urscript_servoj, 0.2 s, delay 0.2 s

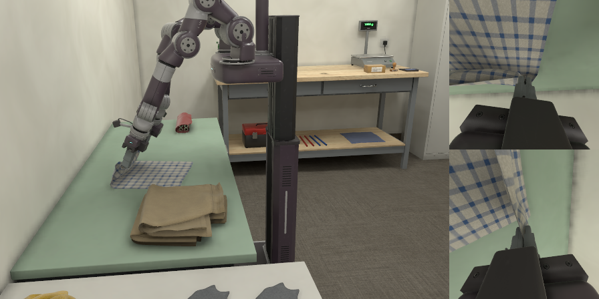R joints -41 73 26 68 -85 28 45, 460 17 237, 42 -25 -87, 87 -16 47, 6. L joints 12 47 95 12 79 10 72, 491 245 235, 44 -9 -89, 30 95 6, 3. Torso joints 928. Base. Camera 198 1669 759, -5 -95 -32, -100 6 -2
servoj([-0.7070, 1.2722, 0.4495, 1.1895, -1.4855, 0.4830, 0.7866]) # right
rq_move(238) # right
servoj([0.2181, 0.8181, 1.6512, 0.2076, 1.3864, 0.1813, 1.2574]) # left
rq_move(248) # left
set_torso([0.928])
set_base([0.000, 0.000, 0.0000])

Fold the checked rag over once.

servoj([-0.7981, 1.2918, 0.5755, 1.1127, -1.6339, 0.5767, 1.0466]) # right
rq_move(243) # right
servoj([0.2758, 0.8690, 1.6619, 0.3062, 2.2873, 0.3235, 0.2927]) # left
rq_move(250) # left
set_base([0.000, 0.000, -0.0001])
